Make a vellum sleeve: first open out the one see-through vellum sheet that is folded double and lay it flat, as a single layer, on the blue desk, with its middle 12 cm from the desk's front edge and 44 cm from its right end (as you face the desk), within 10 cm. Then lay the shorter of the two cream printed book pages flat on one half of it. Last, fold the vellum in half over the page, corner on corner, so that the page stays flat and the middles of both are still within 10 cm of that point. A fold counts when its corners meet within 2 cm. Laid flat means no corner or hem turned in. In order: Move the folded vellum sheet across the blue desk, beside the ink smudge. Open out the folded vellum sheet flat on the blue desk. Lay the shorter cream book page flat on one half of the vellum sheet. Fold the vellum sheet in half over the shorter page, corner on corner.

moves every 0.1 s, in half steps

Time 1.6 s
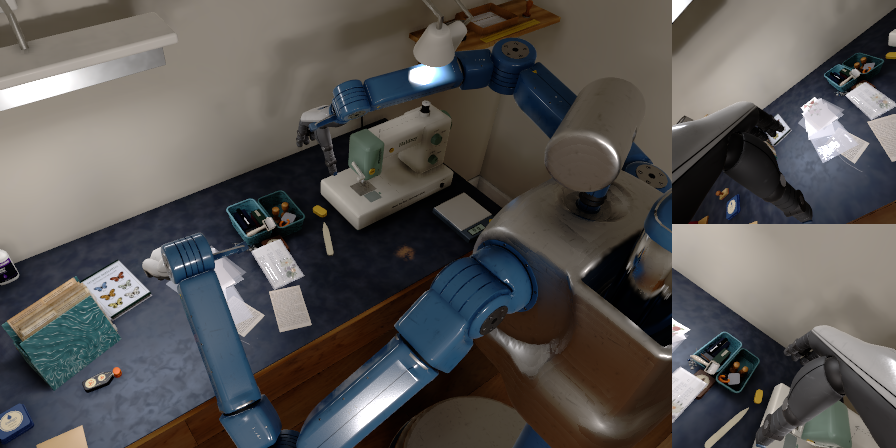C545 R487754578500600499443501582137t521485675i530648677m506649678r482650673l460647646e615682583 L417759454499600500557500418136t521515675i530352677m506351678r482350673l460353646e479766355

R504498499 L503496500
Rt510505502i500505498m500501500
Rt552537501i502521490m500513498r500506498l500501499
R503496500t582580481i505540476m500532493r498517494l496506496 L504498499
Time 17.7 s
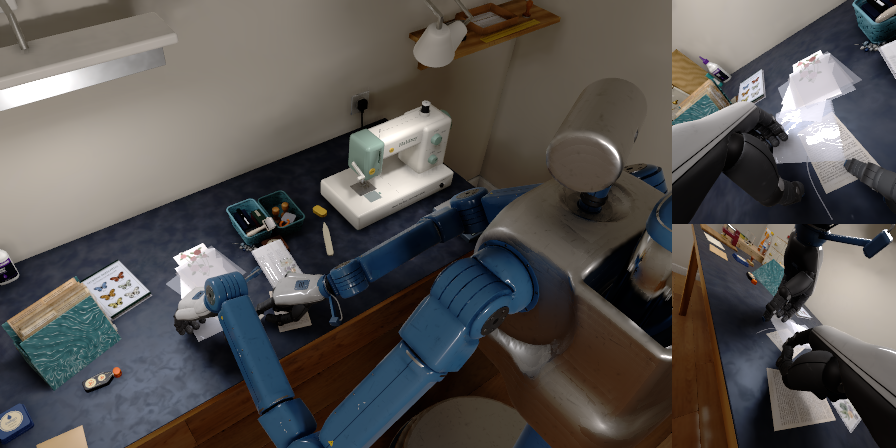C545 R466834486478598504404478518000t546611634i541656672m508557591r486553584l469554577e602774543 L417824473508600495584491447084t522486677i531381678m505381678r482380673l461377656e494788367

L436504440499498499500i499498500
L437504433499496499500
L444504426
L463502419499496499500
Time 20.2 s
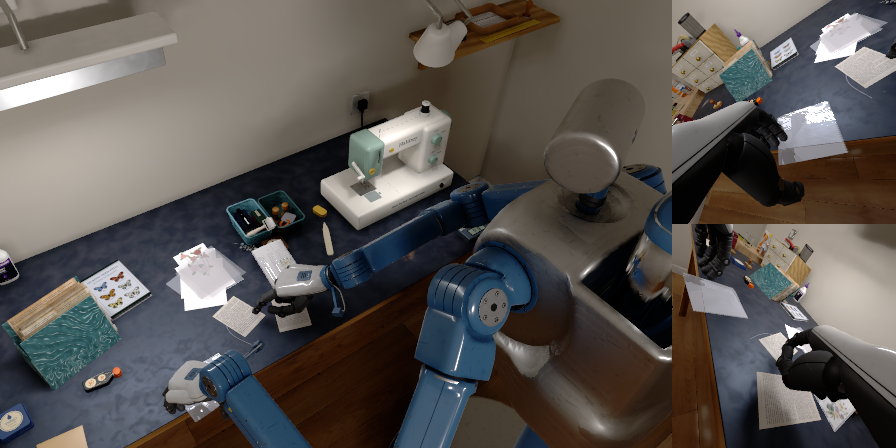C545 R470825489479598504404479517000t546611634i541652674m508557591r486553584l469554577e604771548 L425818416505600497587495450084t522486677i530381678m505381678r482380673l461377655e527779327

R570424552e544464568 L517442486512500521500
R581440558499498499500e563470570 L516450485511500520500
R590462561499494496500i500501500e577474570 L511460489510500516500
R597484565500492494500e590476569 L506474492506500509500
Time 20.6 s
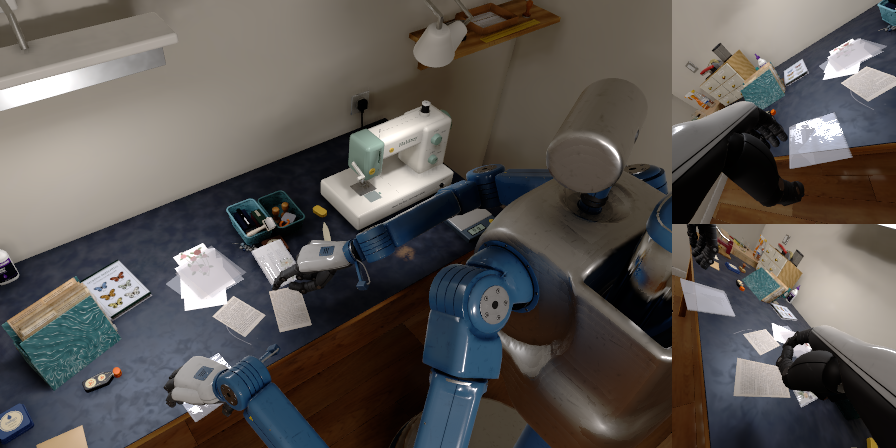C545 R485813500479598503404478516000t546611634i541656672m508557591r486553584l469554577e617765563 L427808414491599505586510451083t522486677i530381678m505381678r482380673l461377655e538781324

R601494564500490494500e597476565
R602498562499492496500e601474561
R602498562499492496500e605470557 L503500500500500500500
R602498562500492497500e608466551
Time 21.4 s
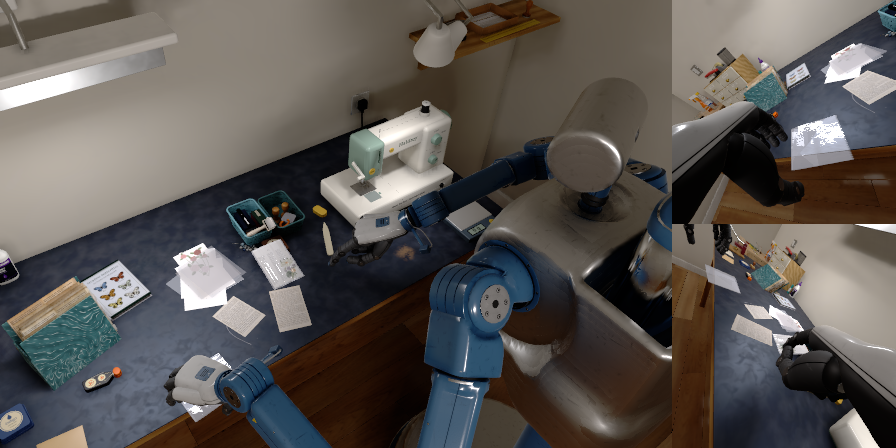C545 R525812525481598501402481505000t546611634i541656672m508557591r486553584l469554577e661754582 L427807414490599506586512451083t522486677i530381678m505381678r482380673l461377655e539781324

R602498562499492496500e613440527
R602498562499492496500e614436520
R604500564499492496500e614434511
R602498562499490496500
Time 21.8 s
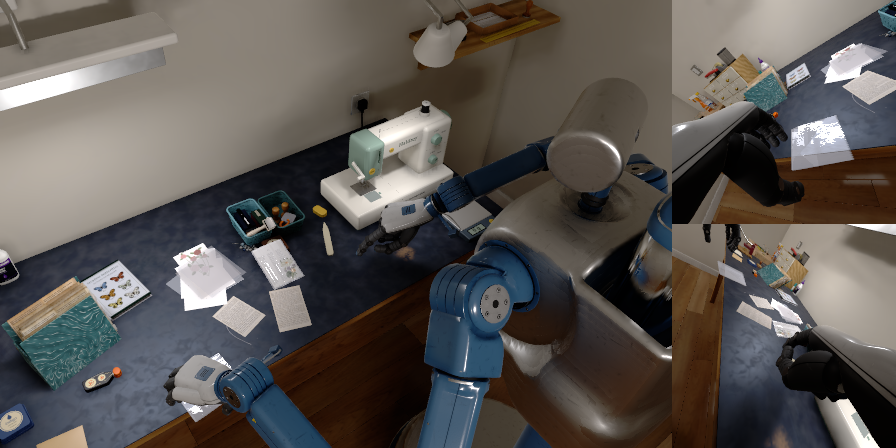C545 R545811537483599501401483499000t546611634i541656672m508557591r486553584l469554577e685742586 L427807414490599506586512451083t522486677i530381678m505381678r482380673l461377655e539781324

R602498565499492496500
R602498562499492496500
R604498564500492497500
R604498564500492497500e596424481
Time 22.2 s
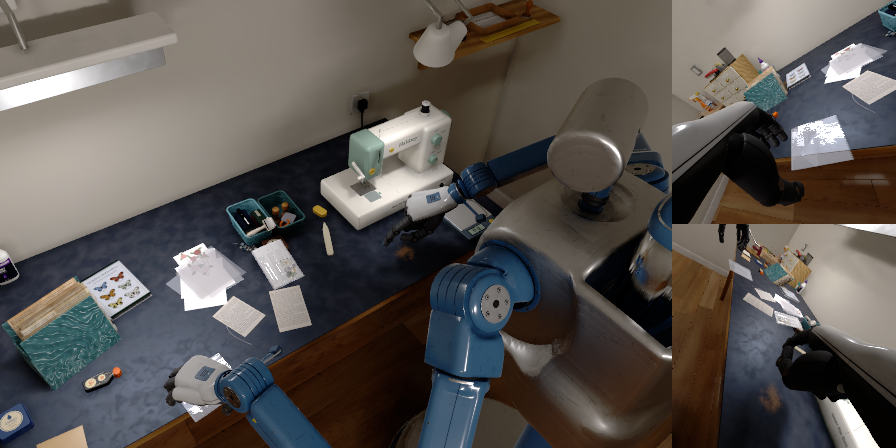C545 R565811549484599500401484493000t546611634i541656672m508557591r486553584l469554577e707730584 L427807414490599506586512451083t522486677i530381678m505381678r482380673l461377655e539781324

R604498564499492496500
R602498562499492496500
R601498564499492496500
R600500562499492496500
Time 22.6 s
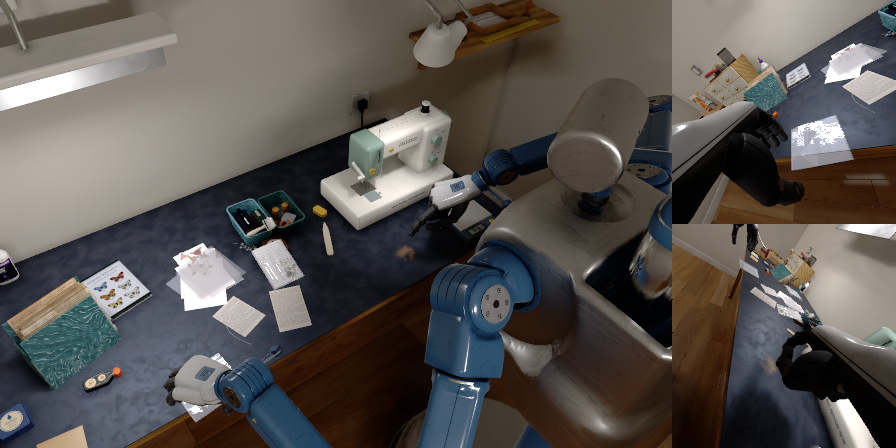C545 R585811562485599499402485488000t546611634i541656672m508557591r486553584l469554577e726716578 L427807414490599506586512451083t522486677i530381678m505381678r482380673l461377655e539781324

R595500561499492496500
R583498551497494497500
R566498542497496497500
R542498526 L501498499
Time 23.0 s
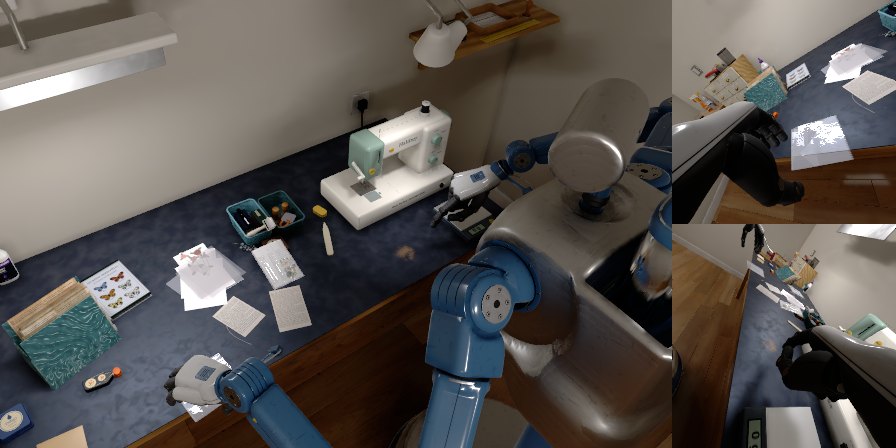C545 R601811572486599498402486484000t546611634i541656672m508557591r486553584l469554577e738710570 L427807414489599506586512451083t522486677i530381678m505381678r482380673l461377655e539781324

R518500513500498497500
hold
hold
R503498500
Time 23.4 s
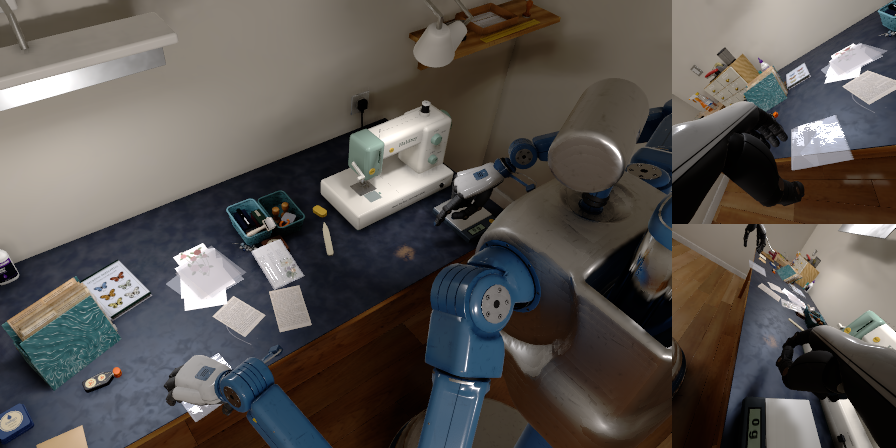C545 R604811573487599497402487483000t546611634i541656672m508557591r486553584l469554577e739710569 L427807414490599506586512451083t522486677i530381678m505381678r482380673l461377655e539781324

hold
hold
Li500499500
Lt500505501i499494501m500510497r500504499l500501500
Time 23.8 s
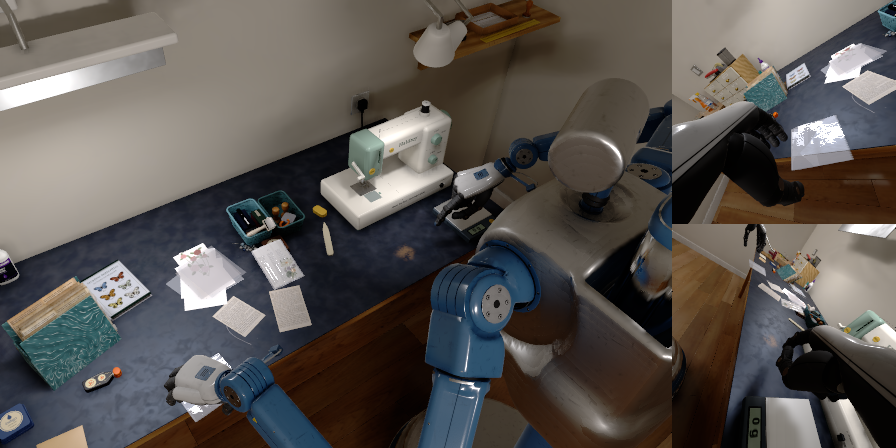C545 R604811574487599497402487483000t546611634i541656672m508557591r486553584l469554577e740710569 L427807414489599506586512451084t521486677i530380678m505382678r482380673l461377656e539781324

Lt500514501i496484501m501536480r500530490l502516500
Lt500523499i494476499m502551453r502553465l507549487
Lt500523497i493479497m503540442r503555434l509563458
Lt500516497m502519452r500531438l506546435
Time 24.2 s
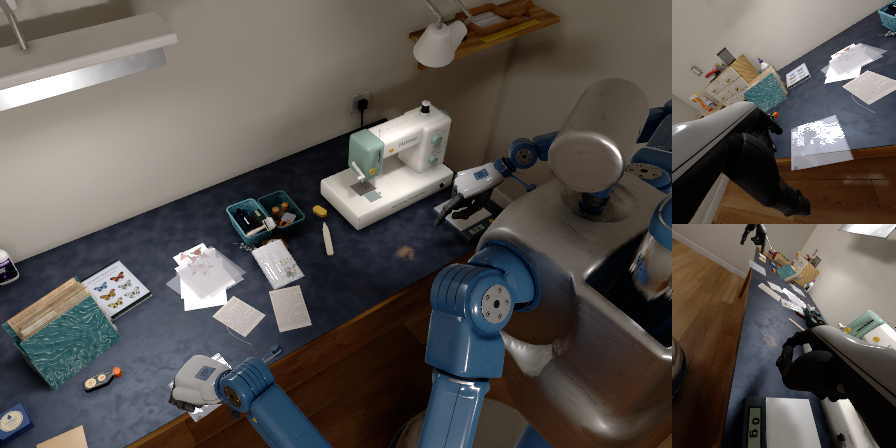C545 R604811574487599497402487483000t546611634i541656672m508557591r486553584l469554577e740710569 L427807414489599506586512451095t521511676i523354677m508436622r483442619l469439627e539781324

Lt500508499r501507461l502516447
Lm500502491r501500487l501502476
Li500499500m500501497r501499496l501500496
Lr501500498l501500497
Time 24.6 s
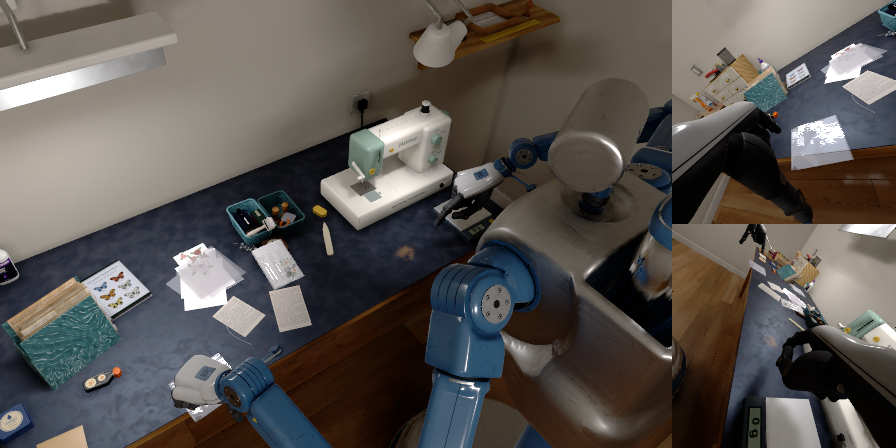C545 R604811574487599498402487483000t546611634i541656672m508557591r486553584l469554577e740710569 L427807414489599506586512451100t521516675i521351676m508438606r486443595l470446589e539781324

Ll500499496
R501496499 L501498499501500501500t500495502i500502501l500499496
R507486504502500493500 L503500497504502507500t500492502i500505502
R515474510503500486500 L504504499510504516500t500489501i500508502
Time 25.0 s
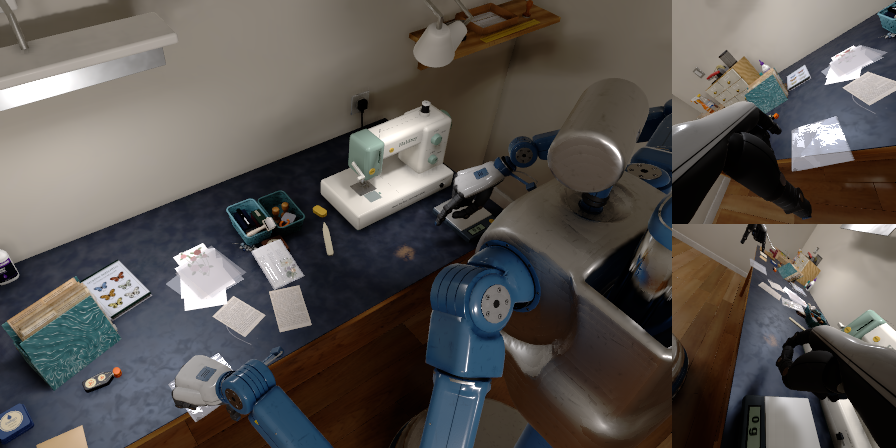C545 R604810574489599498402489483000t546611634i541656672m508557591r486553584l469554577e740709569 L427807414488599507586514450094t522511677i521354677m509438606r486443594l469445585e540782324

R520464514503500483500 L508508500514506523500t500490500i500509501
R521464516503500483500 L511512500519508529500t500490499i500510500
R521464516504502482500e493478507 L511512500522508531500t500490500i500510500
R520464517504502482500e493480507 L511514500524508533500t500490500i500510500
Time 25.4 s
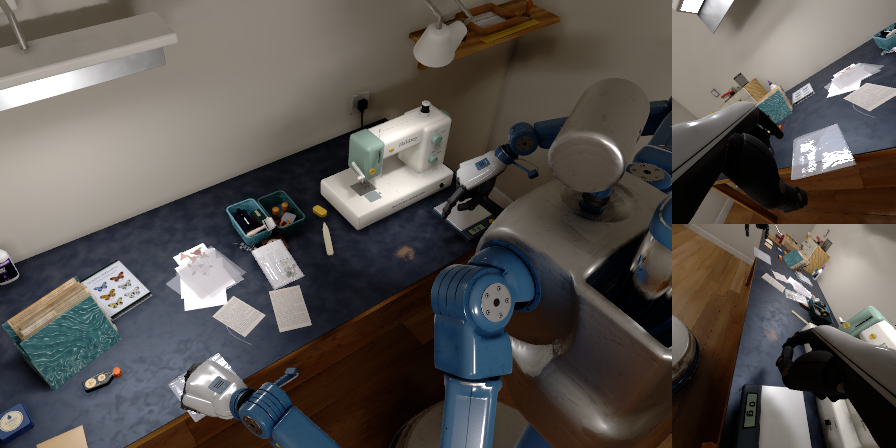C545 R609802577502600500401502483000t546611634i541656672m508557591r486553584l469554577e740706569 L428809415469593521577537449071t522496677i521369678m509438606r486443594l469445585e556785325

R520462517503500480500 L510516499524508533500t500489500i500510500
R521464516503500480500 L511520497524510533500t500489500i500510500
R517466514504500482500 L510520496522508531500t500489500i500510500
R517470512503500483500 L510522493522508529500t500490500i500511500e505436442
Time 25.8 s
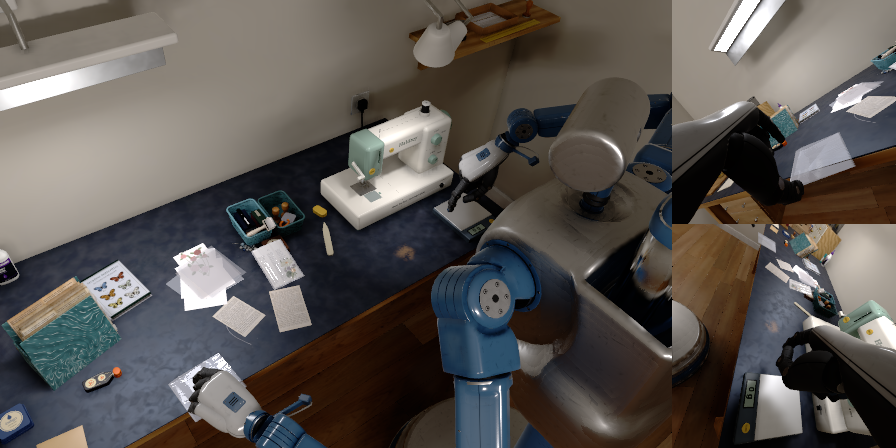C545 R614797581512599502402513483000t546611634i541656672m508557591r486553584l469554577e739704570 L429811416454582534565558451053t522484677i522380678m509438606r486443594l469445585e569780321

R513472510502500484500 L507520493521508524500t500490500i500511500e463406419
R511476509502500487500 L504518490518508519500t500491500i500511500e419376406
R510480507503500489500 L503518489517508514500t500491500i500511500e398374418
R508482506502500490500 L507516496518514513500t500491500i500511500e399398445
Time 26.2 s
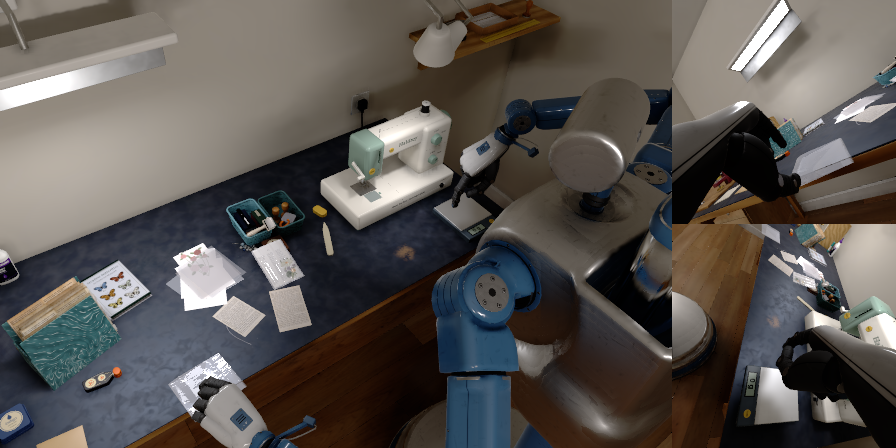C545 R617791583522598504404522484000t546611634i541656672m508557591r486553584l469554577e738702571 L429815415444568548552574457032t522471677i522396678m509439606r486443594l469445585e557760305

R506488503502500493500 L507520493521516516500t500491500i500511500e401426470
R504494501 L509524492525518520500t500490500i500511500e404452490
L510530487527520522500t499491500i499506500e414480506
L509532489528520520500t499496500i499505500e428510520
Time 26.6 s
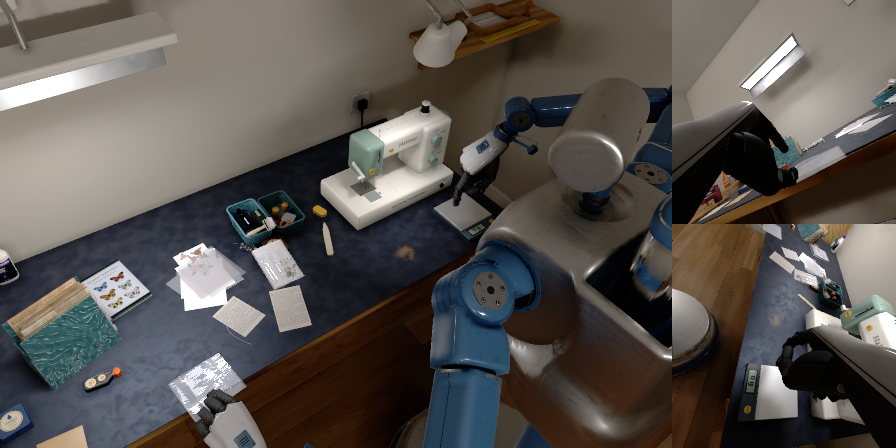C545 R617790583524597504404524484000t546611634i541656672m508557591r486553584l469554577e737701572 L431819414443550565536587465016t521460677i522407679m509439606r486443594l469445585e540749302

L507532490528520520500t500500499i500503499e439534532
L509532492529520522500t501497499i501507498m500500498r500500498l501500499e446550542
L509534489528520523500t500499500i500501500m500499500r500500499l501500500
L507534490527520522500
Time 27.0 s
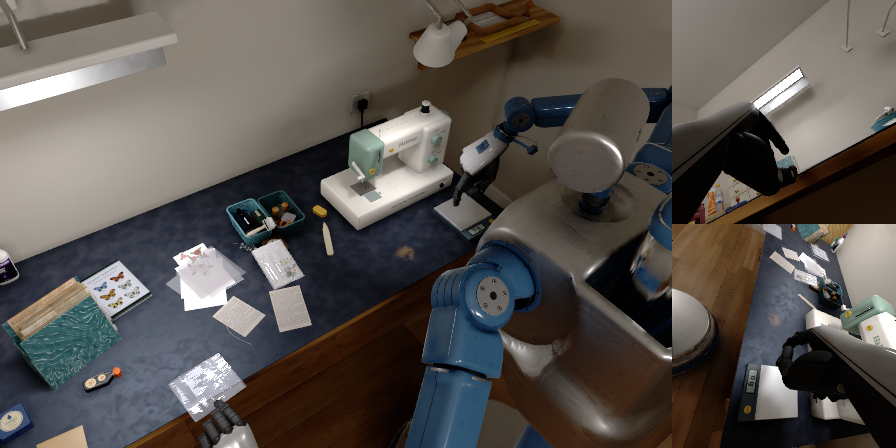C545 R617790583524597504404524484000t546611634i541656672m508557591r486553584l469554577e737702572 L433824413446526580517596480012t522458676i522410678m509438605r486443593l470445584e530758309

L506534492525520520500r500500501
L506532494524518519500
L506526497521516516500m499500500
L504520499515512513500
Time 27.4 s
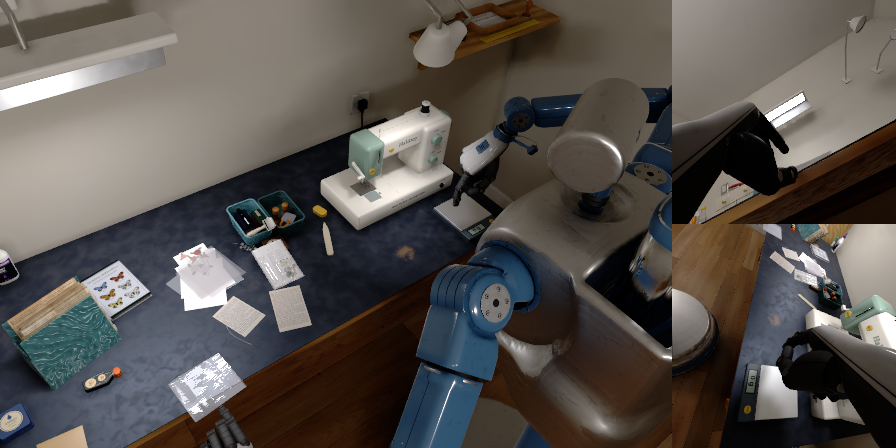C545 R617790583524597504404524484000t546611634i541656672m508557591r486553584l469554577e737702572 L435829411453508588504600493014t521459677i522409678m509438605r486443594l470445585e524772321

Li501500500
L499502501501502501500
hold
L500498500500500500500
hold
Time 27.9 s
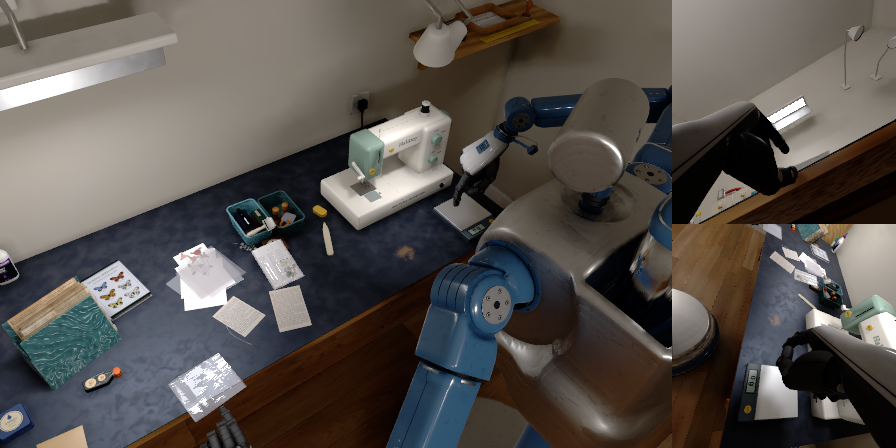C545 R617790583524597504404524484000t546611634i541656672m508557591r486553584l469554577e737702572 L435830412456503590501600497014t521459677i523409678m508438605r486443594l470445585e523776325

Lm499500500
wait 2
R501500499 L500498497m499500500
hold
Li501500500m499500500
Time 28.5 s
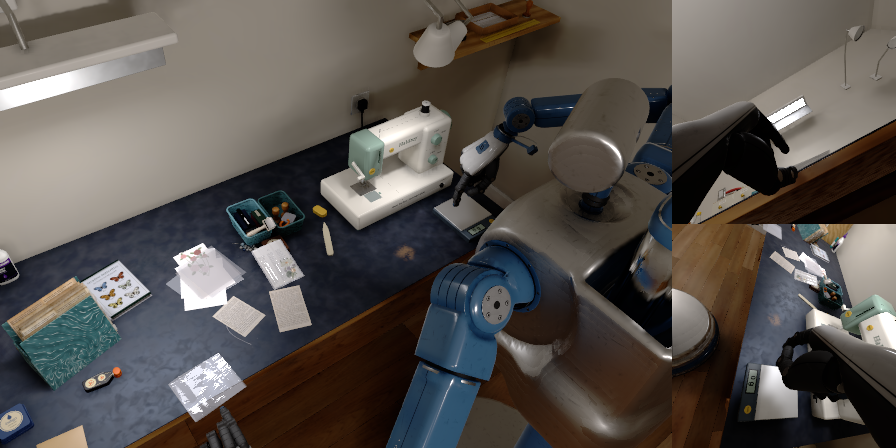C545 R617791583524597504404524484000t546611634i541656672m508557591r486553584l469554577e737702572 L434830411456504590501600497014t521459677i523409678m507438606r486443594l470445585e523776325

Lm499501500
Li501499500m498501500
R501498499
L498498507
L495500521i500499500
L490502535m498500500
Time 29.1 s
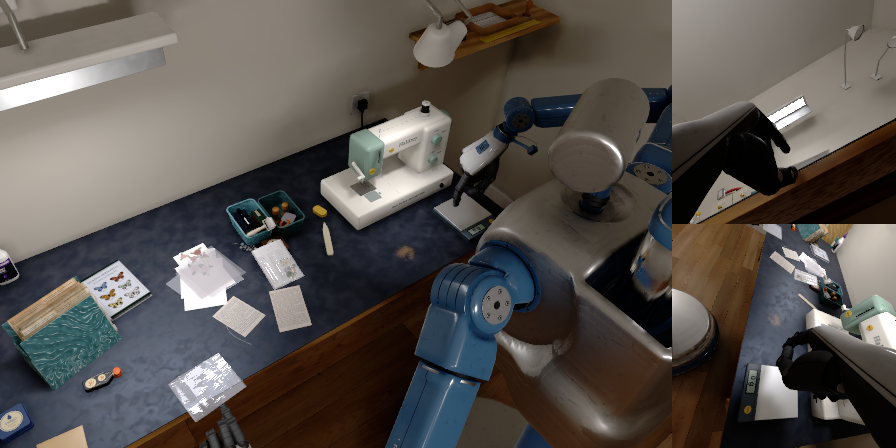C545 R617791583524597504404524484000t546611634i541656672m508557591r486553584l469554577e737702572 L434830413456503590501600497013t521459677i525410678m505438606r486443594l470445585e522777326

L485500539i501499500
L483498539
L484498535i501498500m498500499
L488498525
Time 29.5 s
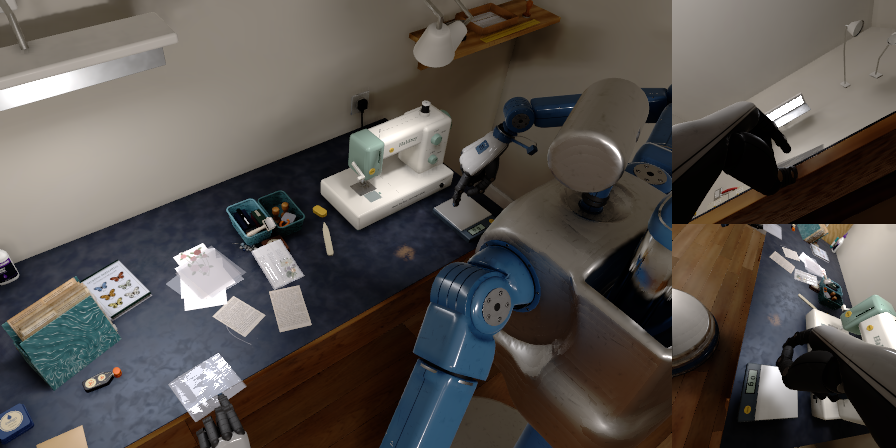C545 R617791583524597504404524484000t546611634i541656672m508557591r486553584l469554577e737702572 L431830420456503590501600497013t521459677i527411678m504438606r486443594l470445585e520779330

L496498513i501498500m498500499
L500498503m498501500
Li501499500m497501500
Li501499500
Lt500498500i500496500m499500500
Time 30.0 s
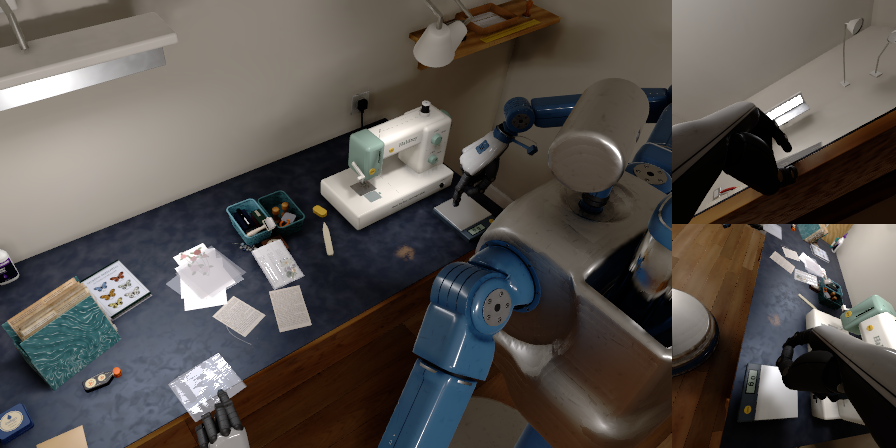C545 R617791583524597504404524484000t546611634i541656672m508557591r486553584l469554577e737702572 L429830423456503590501600497013t521459677i530410678m501438606r486443594l470445585e519780331

Lt500495500i499499500
Lt500495500i499498500
Lt500495500i499499500
Lt500496500
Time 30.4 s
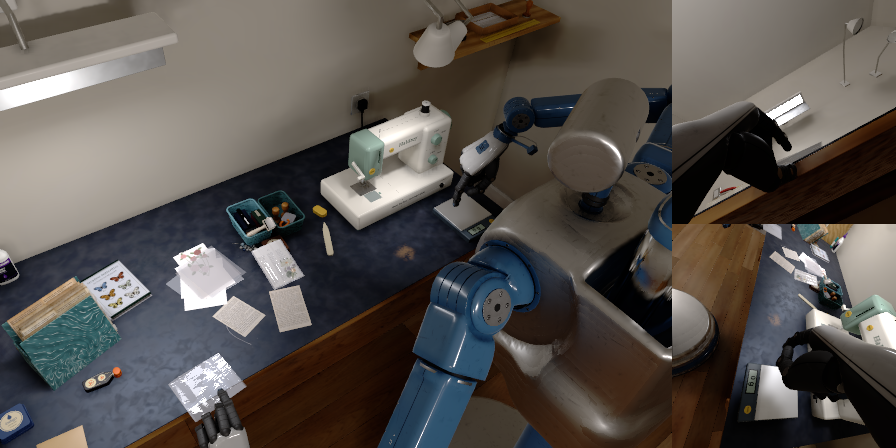C545 R617791583524597504404524484000t546611634i541656672m508557591r486553584l469554577e737702572 L429830423456504590501600497009t521453677i530408678m502438606r486443594l470445585e519780331

Lt500496500i499499500r499500500
Lt500496500i499499500
Lt500496500i499499500
Lt500496500i499499500
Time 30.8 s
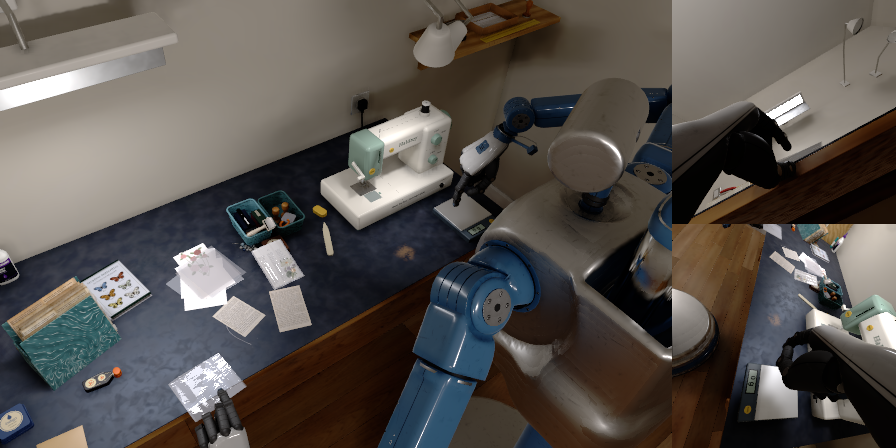C545 R617791583524597504404524484000t546611634i541656672m508557591r486553584l469554577e737702572 L429830423456504590501600497005t522449677i530407678m502438606r485443594l470445585e519780331

Lt499496500i499499500
Lt499496500i499494500
Lt500496500i498494500m501500500
Lt500496500i496494500m502500500
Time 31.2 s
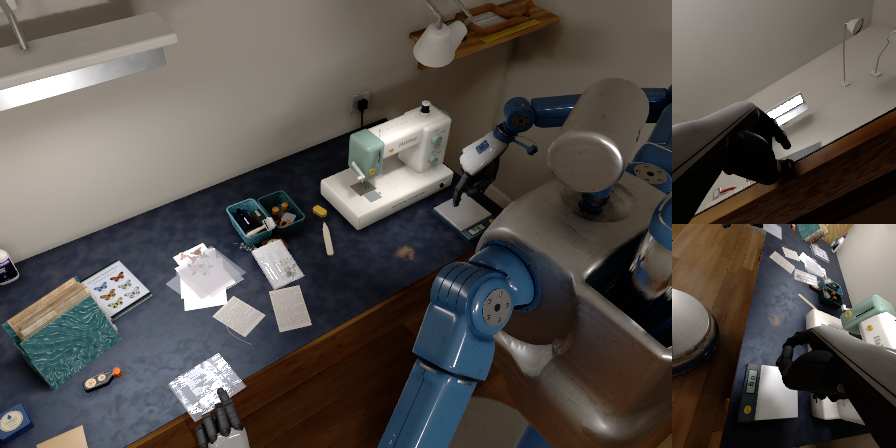C545 R617791583524597504404524484000t546611634i541656672m508557591r486553584l469554577e737702572 L429830423456504590501600497002t521444677i530402678m502439606r485443594l470445585e519780331

Lt500496500i495495500m503500500
Lt500496500i496496500m503500500r501500500
Lt500496500i497497500
Lt500496500i498498500m502499500
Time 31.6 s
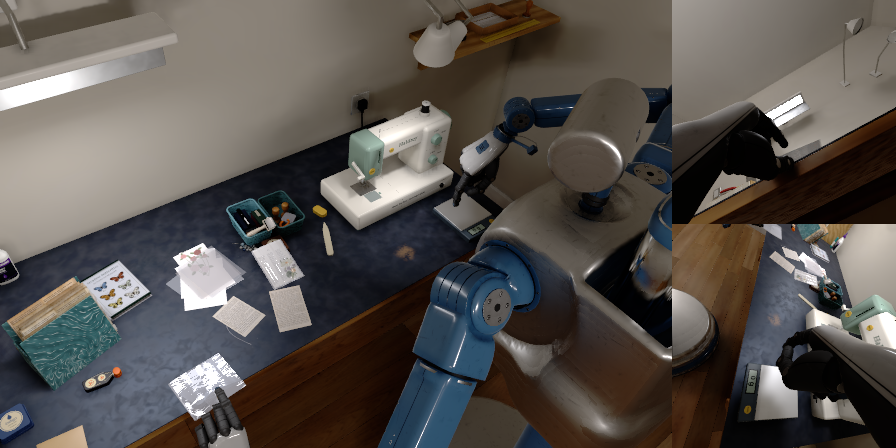C545 R617791583524597504404524484000t546611634i541656672m508557591r486553584l469554577e737702572 L429830423456504590501600497000t521439677i525396678m506439605r486443594l470445585e519780331

Lt500499499i498502500r500500499l500500499
Lt500495498i499507499m502499497r500499496l500499497
Lt500499500i499501500m501500500r499500500l501500500
Li499503500m501500501r500500501l500500501
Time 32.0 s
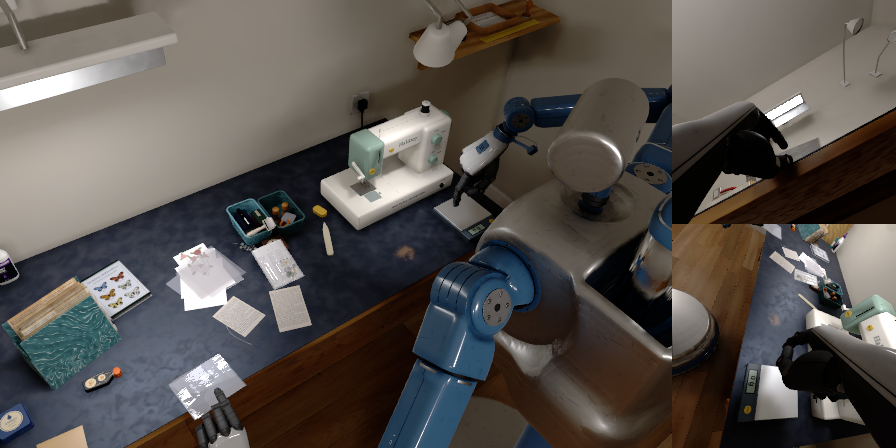C545 R617791583524597504404524484000t546611634i541656672m508557591r486553584l469554577e737702572 L429830423456504590501600497000t521435676i523399678m508438603r486443592l470444583e519780331

Li499503500
Li499504500
Li499504500m501500501
Li499504500l501500500
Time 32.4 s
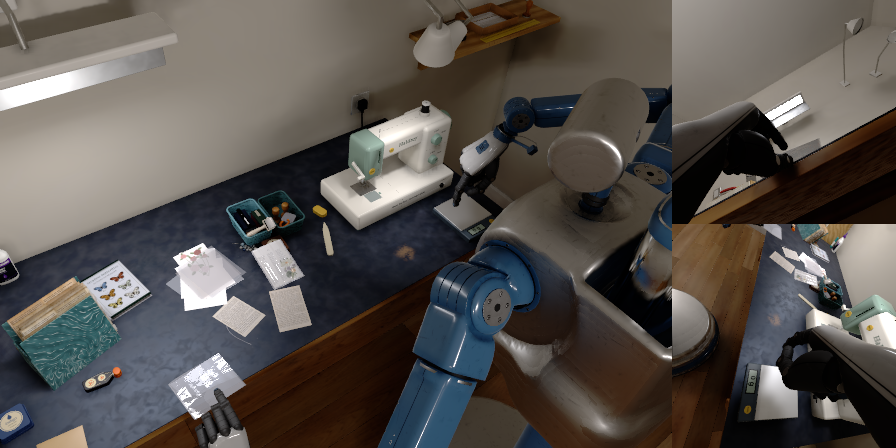C545 R617791583524597504404524484000t546611634i541656672m508557591r486553584l469554577e737702572 L429830423456504590501600497000t521436677i522401678m508439605r486443594l469444585e519780331

Li499505500
Li499505500
Li500505500
Li500506500
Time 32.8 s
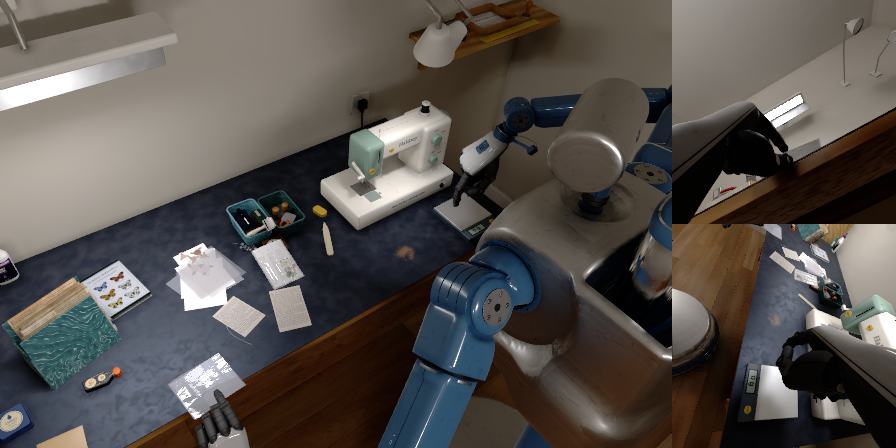C545 R617791583524597504404524484000t546611634i541656672m508557591r486553584l469554577e737702572 L429830423456504590501600497000t521436677i521407678m509439606r486443594l470444585e519780331

Li500506500
Li500506500
Li501506500
Li501506500
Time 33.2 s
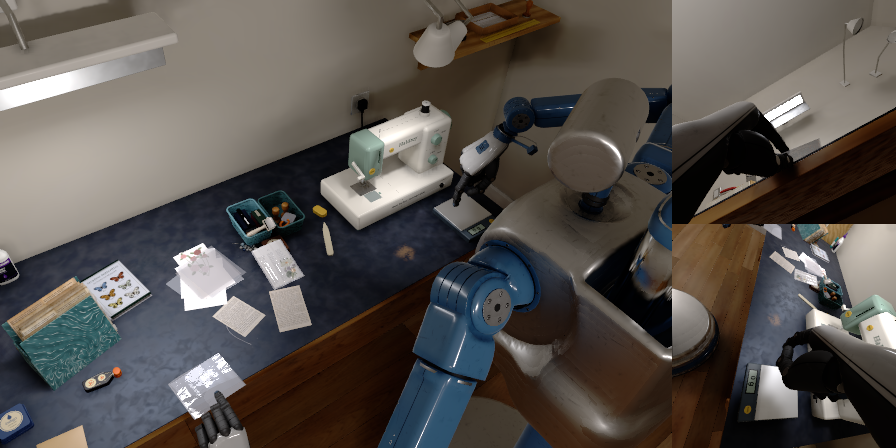C545 R617791583524597504404524484000t546611634i541656672m508557591r486553584l469554577e737702572 L429830423456504590501600497000t521436677i522414678m509438606r486443594l470444585e519780331

Li501506500
Li501506500
Li501507500
Li501508499
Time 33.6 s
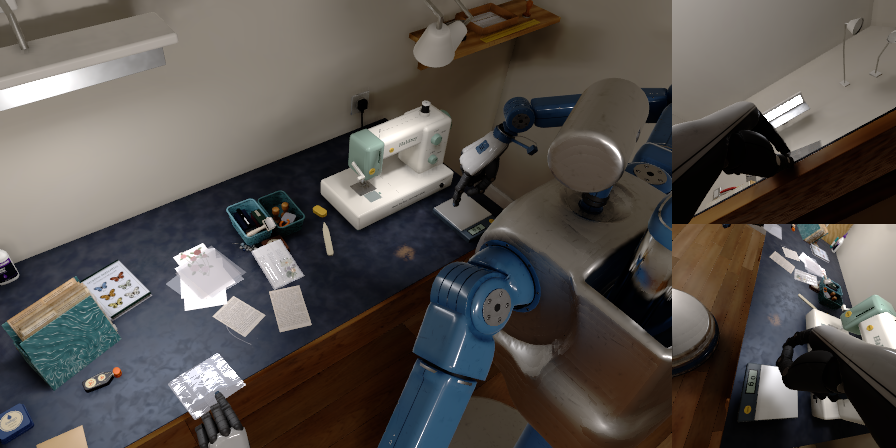C545 R617791583524597504404524484000t546611634i541656672m508557591r486553584l469554577e737702572 L429830423456504590501600497000t521439677i523418680m509438606r486443594l470444585e519780331

Li501510498
Lt501494498i501508498m500500499
Lt501490497i502511497m500500496r500500497l500500498
Lt501486495i502515495m500501495r500500496l501500496
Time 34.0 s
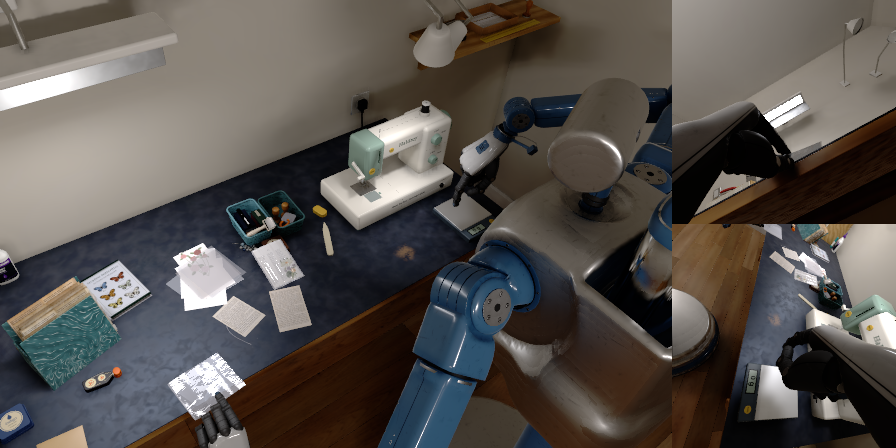C545 R617791583524597504404524484000t546611634i541656672m508557591r486553584l469554577e737702572 L429830423456503590501600497000t521440678i523420680m509438603r486443592l470444583e519780331

Lm500500495r500500496
Lm500500495r500500496l501499496
Lm500500495r500500496l501499496
Lm500500496r500500496
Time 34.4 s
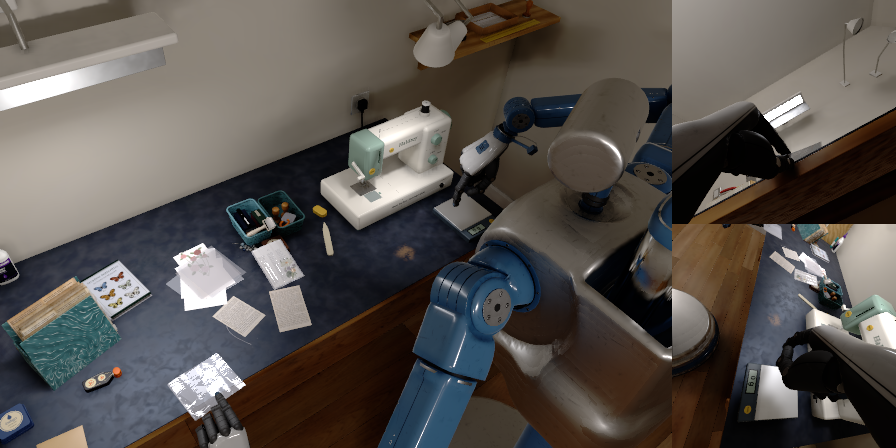C545 R617791583524597504404524484000t546611634i541656672m508557591r486553584l469554577e737702572 L429830423456504590501600497000t521440678i523421679m509439597r486443587l470443578e519780331

Lm500500496r500499496l500499497
Lm500500496r499499496l500499497
Lm500500496r499499496l500499497
L504484501m500499496r499499497l500499497
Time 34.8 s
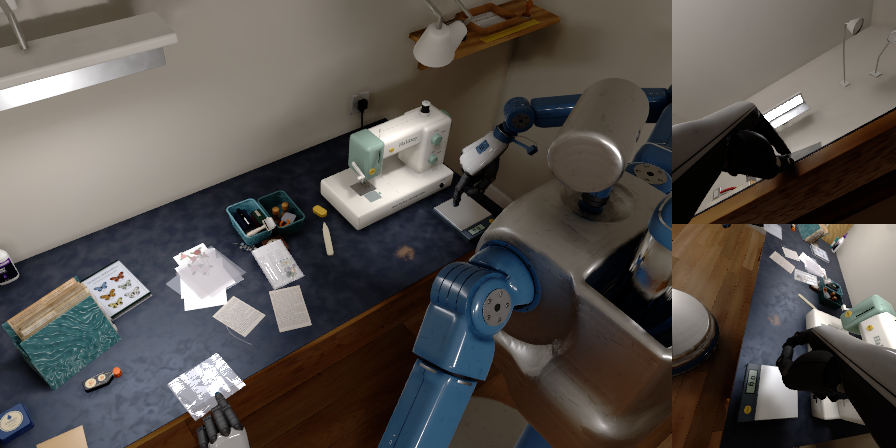C545 R617791583524597504404524484000t546611634i541656672m508557591r486553584l469554577e737702572 L429830423456504589501600497000t521440678i523421679m509438592r486442582l470442574e519780331

L507462507
L513438513m500498498r500498498l500499498
L520426517
L534422526m500499499r500498499e513456454
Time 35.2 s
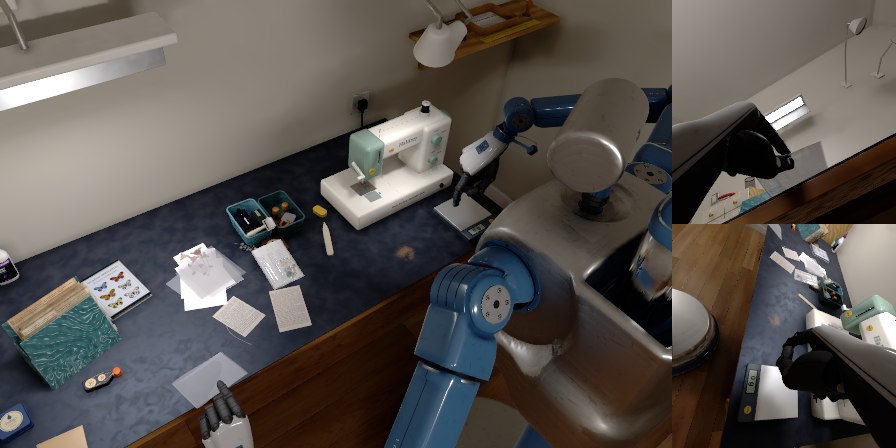C545 R617791583524597504404524484000t546611634i541656672m508557591r486553584l469554577e737702572 L432819426455504589502600496000t521440677i523421679m509436589r486440580l469441572e521774324

L552426539r499498499e522462459
L570432549503500500500e533474465
L583440556e541484471
R501500499 L591450559
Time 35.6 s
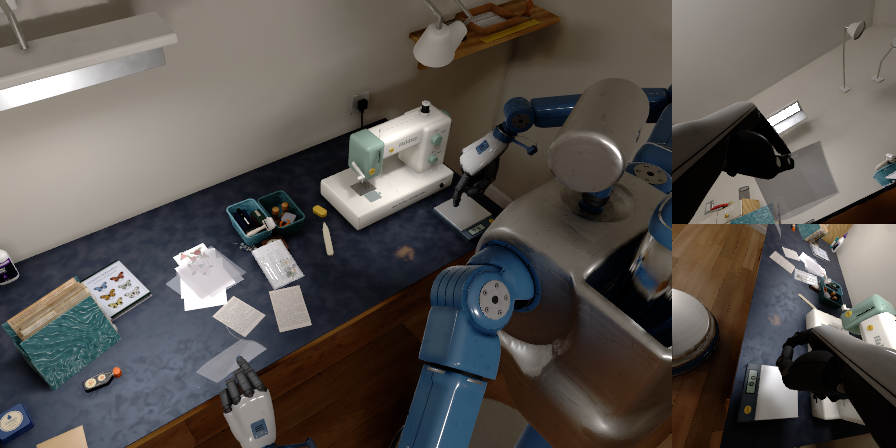C545 R617791583524597504404525484000t546611634i541656672m508557591r486553584l469554577e737702572 L446806436455504589502600496000t521440677i523421679m509436589r485439579l469441572e527767316

L594460562
L597474565503504500500
L598486566
L598494566501506501500e530524510
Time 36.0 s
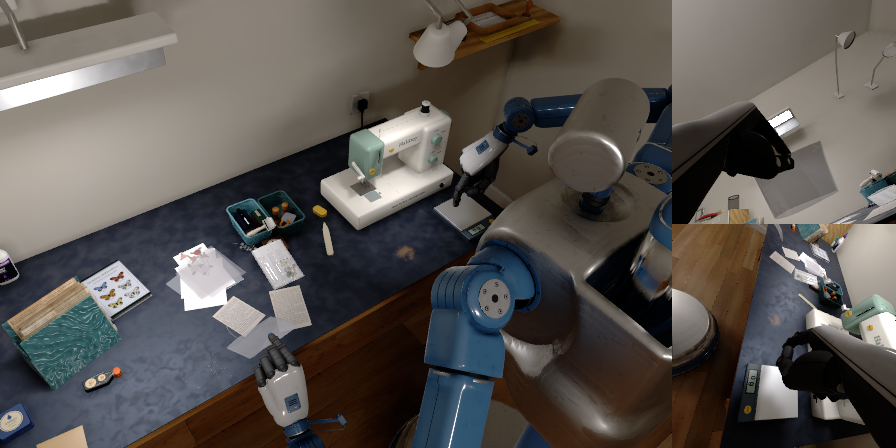C545 R617791583524597504404524484000t546611634i541656672m508557591r486553584l469554577e736702572 L465801450456504590502600497000t521440678i523421679m509436589r485439579l469441572e537769314

L600496565e528524512
L598496566501506501500
L600498568
R497504494 L598498566500506500500
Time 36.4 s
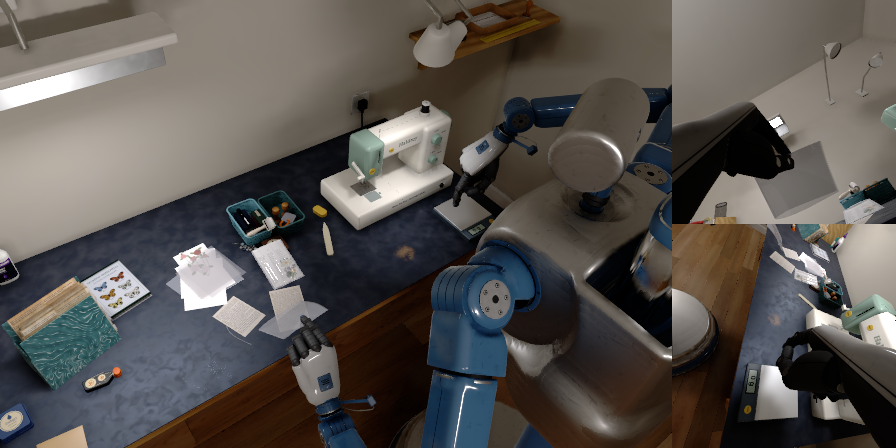C545 R617791583524597504404524484000t546611634i541656672m508557591r486553584l469554577e736702572 L485801463457503590502600497000t521440678i523421679m509436589r485439579l469441572e545775317

R487514487 L600498568500506500500
R480522480 L598498566500506500500
R478524477500498500500 L598500566500506500500
R480524477 L598500566500506500500
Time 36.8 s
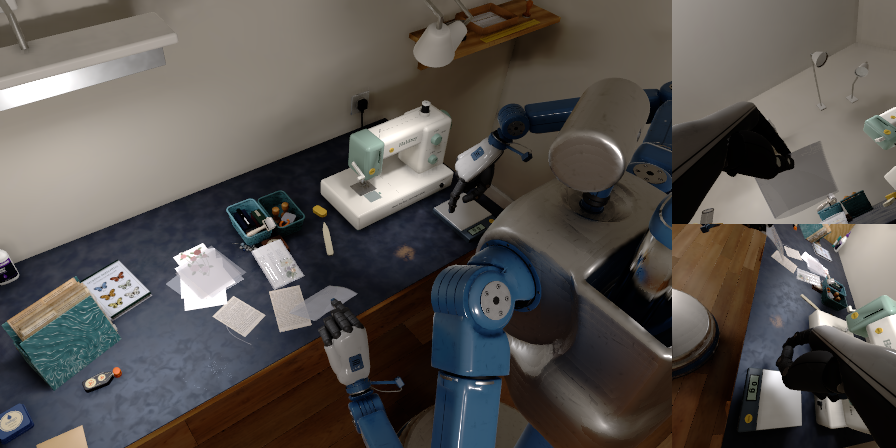C545 R613795580524597504405525483000t546611634i541656672m508557591r486553584l469554577e733703575 L504801477459504591501600497000t521440678i523421679m509436589r485439579l469441572e554782323

R480524477 L600500568500508500500e528534534
R480524477 L600496568e528536537
R479524476 L598498566500506500500
R479524476e476504515 L598498566500506500500
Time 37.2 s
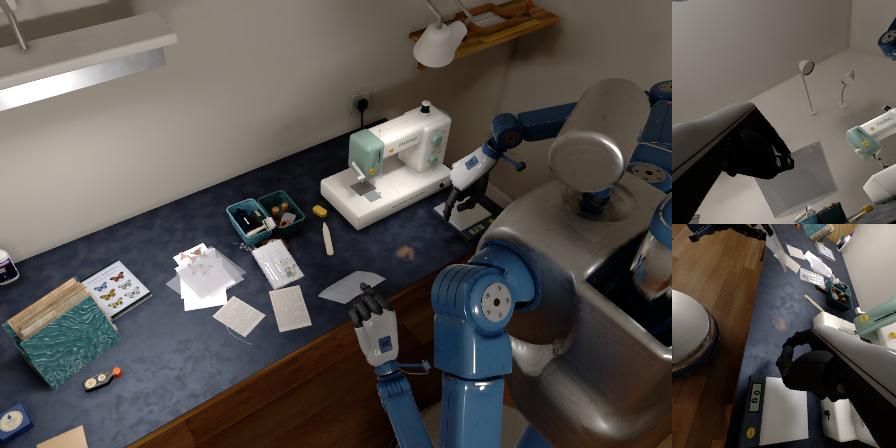C545 R609801576525597504405525483000t546611634i541656672m508557591r486553584l469554577e729705577 L524800490461503592501600497000t521440678i523421679m509436589r485439579l469441572e563790330

R480524477 L598498566
R485518481 L600498568501508499500
L600500568
L598502566500508500500
